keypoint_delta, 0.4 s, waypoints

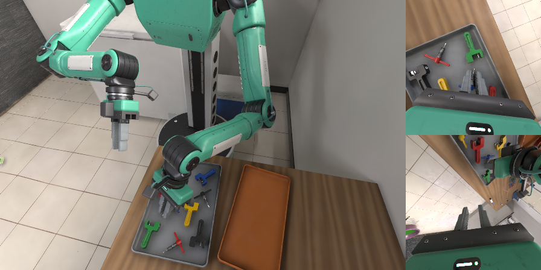R -230 433 340, -7 72 -69, 75 -41 -51, 24. L -117 586 222, -30 90 -31, -70 1 71, 11. Camera 1408, -1 76 66, 100 1 0

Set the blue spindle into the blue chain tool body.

R500500500 L500490501507501492492501507
